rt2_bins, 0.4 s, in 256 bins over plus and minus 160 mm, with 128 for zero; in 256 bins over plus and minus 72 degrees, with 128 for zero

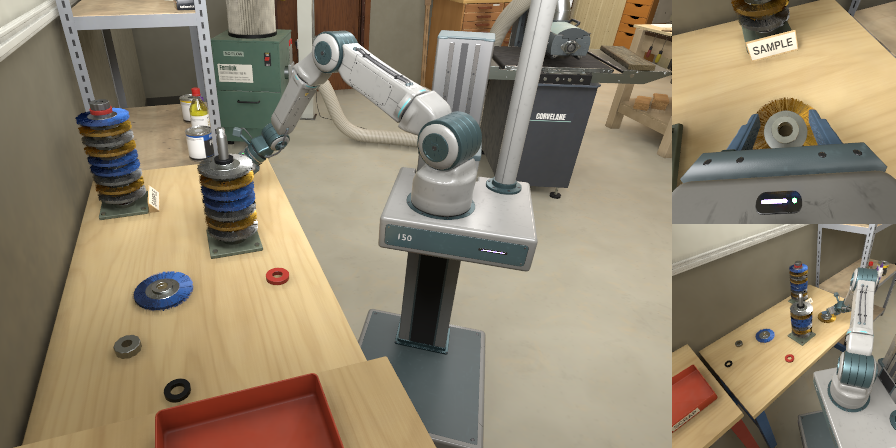R -104 -685 63, 28 -71 -64, -93 -36 -1, 70. Base. Camera 1102 27 730, -82 -23 -52, -28 96 1

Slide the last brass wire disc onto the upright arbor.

0 128 128 113 128 128 128 92 128 128 128
